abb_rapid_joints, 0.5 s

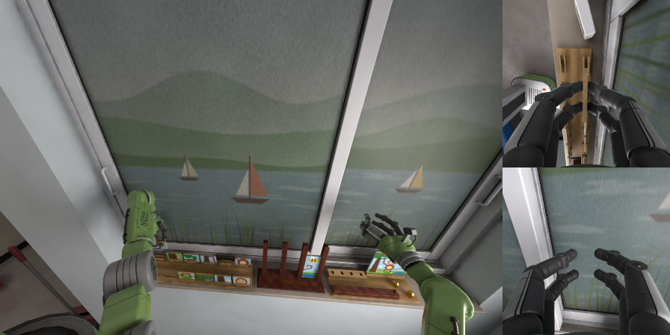R joints 23 -9 55 67 81 -55 47, 701 -273 1263, 94 33 0, 33 -94 0, 25, tips 19 -21 146, 18 20 146, -18 20 146, -18 -20 147. L joints 43 34 44 22 139 122 -73, 515 591 1064, 4 1 -100, 98 20 4, 0, tips 18 6 146, 18 -9 146, -18 -9 146, -18 7 146. Torso joints 847. Base. Camera 122 28 1724, 86 25 -45, 28 -96 0
T_ROB_R: MoveAbsJ [22.7,-9.3,55.3,67.3,80.8,-54.7,47.2], vmax, fine, tool0;
T_ROB_R: g_MoveTo 24.7;
T_ROB_R: Set_thumb [18.6,-20.6,146.1];
T_ROB_R: Set_index [18.4,20.1,146.1];
T_ROB_R: Set_middle [-18.4,19.9,146.2];
T_ROB_R: Set_ring [-18.4,-20.2,146.5];
T_ROB_L: MoveAbsJ [42.6,34.3,44.2,22.1,139.1,121.8,-72.6], vmax, fine, tool0;
T_ROB_L: g_MoveTo 0.0;
T_ROB_L: Set_thumb [18.5,6.3,146.0];
T_ROB_L: Set_index [18.4,-9.4,146.2];
T_ROB_L: Set_middle [-18.4,-9.1,146.0];
T_ROB_L: Set_ring [-18.4,6.5,146.3];
Set_torso [847.3];
Set_base [0.0,0.0,0.0];

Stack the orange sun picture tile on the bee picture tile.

T_ROB_R: g_MoveTo 24.5;
T_ROB_R: Set_thumb [18.6,-20.7,146.1];
T_ROB_R: Set_index [18.4,20.2,146.1];
T_ROB_R: Set_middle [-18.4,20.0,146.2];
T_ROB_R: Set_ring [-18.4,-20.3,146.5];
T_ROB_L: MoveAbsJ [32.7,12.5,70.5,27.5,130.1,136.4,-71.6], vmax, fine, tool0;
T_ROB_L: Set_thumb [18.4,-14.4,133.9];
T_ROB_L: Set_index [18.4,21.6,127.1];
T_ROB_L: Set_middle [-18.4,21.6,127.8];
T_ROB_L: Set_ring [-18.4,-23.4,127.2];
Set_base [-0.1,0.0,0.0];
